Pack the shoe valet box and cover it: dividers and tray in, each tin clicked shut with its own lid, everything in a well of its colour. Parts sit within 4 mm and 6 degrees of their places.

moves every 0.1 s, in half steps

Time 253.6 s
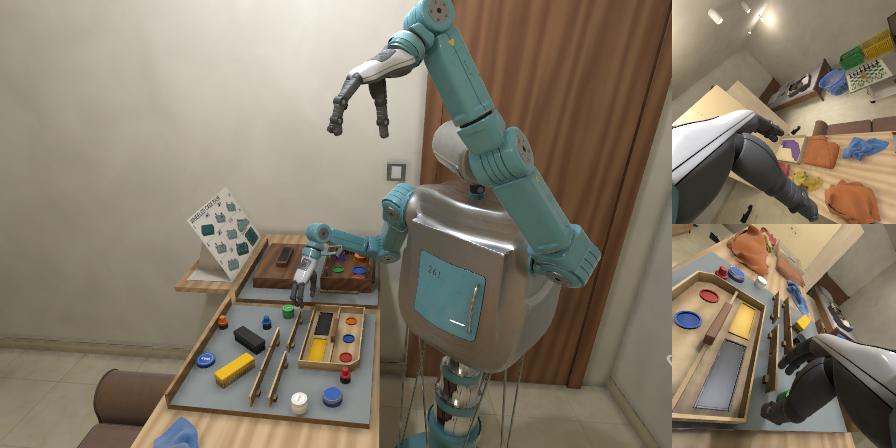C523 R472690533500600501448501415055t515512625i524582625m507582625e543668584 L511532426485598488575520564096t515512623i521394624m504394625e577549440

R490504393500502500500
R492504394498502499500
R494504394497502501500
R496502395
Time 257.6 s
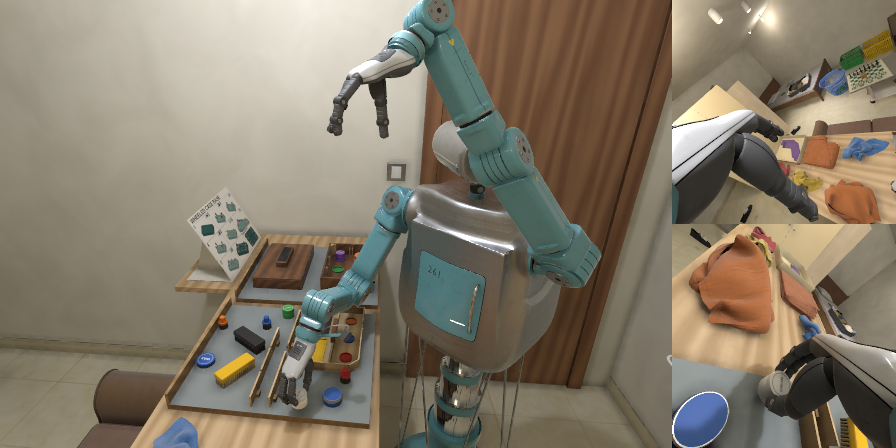C523 R475697442500600500443500418033t515523624i524570625m507571625e512673526 L511533426485598488575519564096t515512623i521394624m504394625e577549439

R507478553500484500500
R511476580500476500500
R514472596500472500500
R513474602500468500500
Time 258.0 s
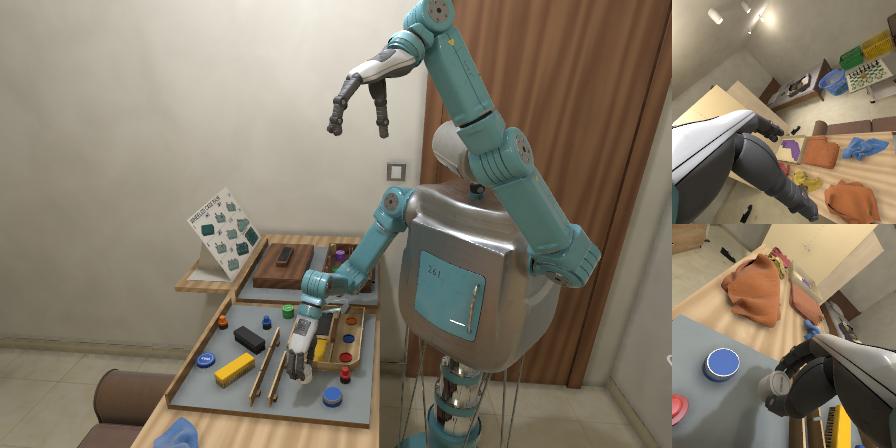C523 R478691460499600500459499409033t515523624i524570625m507571625e509673541 L511533426485598488575519564096t515512623i521394624m504394625e577549439

R513478604501468498500
R512482606501468498500
R514486606502468501500
R514488606502468501500
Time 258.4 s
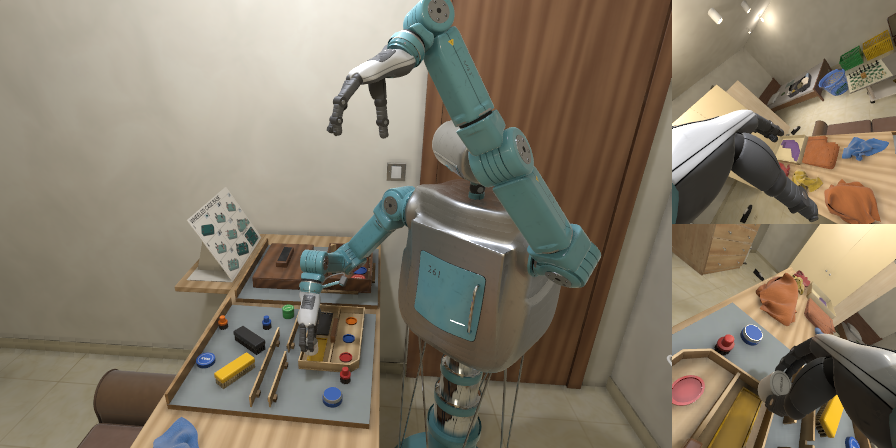C523 R481688482499600500481500402033t515523624i524570625m507571625e509667564 L510533426485598488575519564096t515512623i521394624m504394625e577549439

R514488606501468498500t502515497
R514488606501468498500e528450596
R514490606500468500500e536454585
R514494606502468501500e544458574
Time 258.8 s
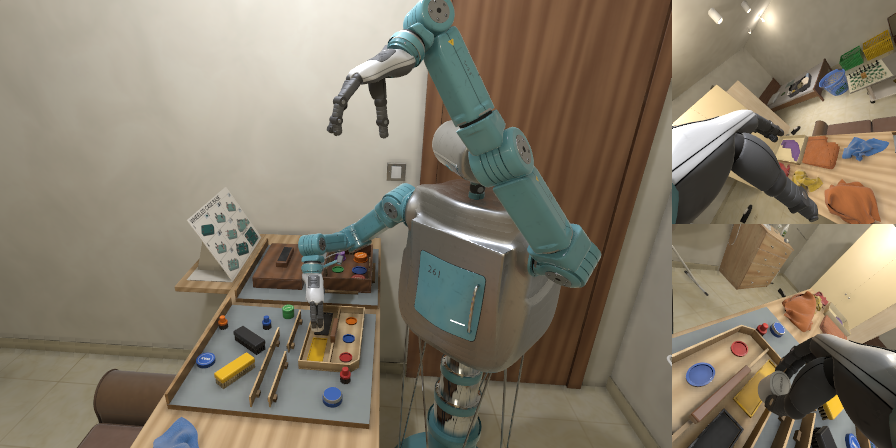C523 R484685504499600499505499400033t515522624i524570625m507571625e515657585 L511533426485598488575519564096t515512623i521394624m504394625e577549439

R513496608503468499500e549464561
R511498608503468499500e553472550
R511500608500468500500
R513498608500468500500
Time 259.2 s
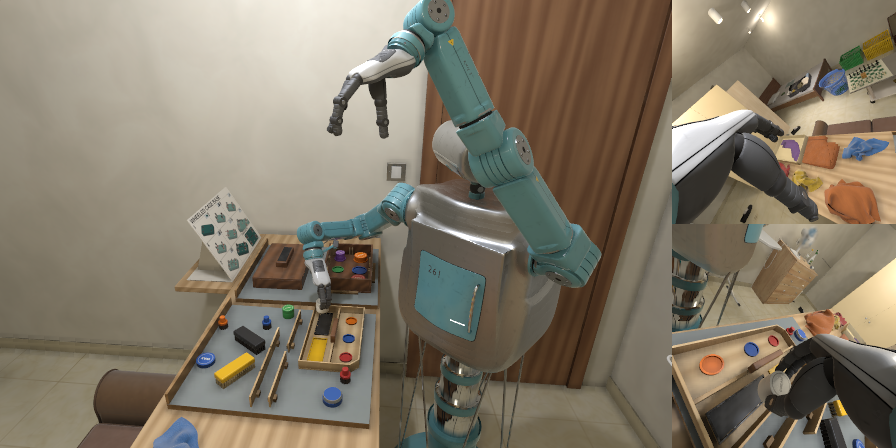C523 R487685527499600499529499404033t515522624i524570625m507571625e526651596 L510533426485598488575519564096t515512623i521394624m504394625e577549439

R513496610503468499500
R513498610503468499500
R513498608503468499500
R513496608502468501500
